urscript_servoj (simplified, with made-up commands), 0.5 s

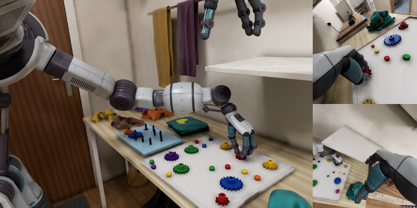R joints 127 78 -92 124 80 -80 48, 566 -352 525, 0 0 -100, 100 0 0, 119, tips 21 -14 152, 30 130 154, 6 130 155. L joints 63 3 -47 51 65 -64 -51, 799 -137 36, 0 -2 -100, -21 98 -2, 12, tips 22 -41 153, 34 -73 154, 9 -74 154. Torso joints 547. Camera 165 -845 518, 35 90 -26, 92 -38 -8
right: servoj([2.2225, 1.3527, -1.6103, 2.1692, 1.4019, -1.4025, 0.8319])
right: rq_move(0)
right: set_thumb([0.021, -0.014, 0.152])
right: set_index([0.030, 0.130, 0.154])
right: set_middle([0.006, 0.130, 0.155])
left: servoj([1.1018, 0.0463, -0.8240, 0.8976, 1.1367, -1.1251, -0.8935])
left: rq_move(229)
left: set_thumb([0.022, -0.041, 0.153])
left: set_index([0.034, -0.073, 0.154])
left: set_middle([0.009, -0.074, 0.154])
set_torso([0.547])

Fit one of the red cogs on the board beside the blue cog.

right: servoj([2.2232, 1.3516, -1.6099, 2.1711, 1.4017, -1.4041, 0.8343])
left: servoj([1.0905, 0.0957, -0.8198, 1.0165, 1.1330, -1.1774, -0.8357])
left: rq_move(255)
left: set_thumb([0.023, -0.051, 0.150])
left: set_index([0.033, -0.068, 0.153])
left: set_middle([0.009, -0.070, 0.152])
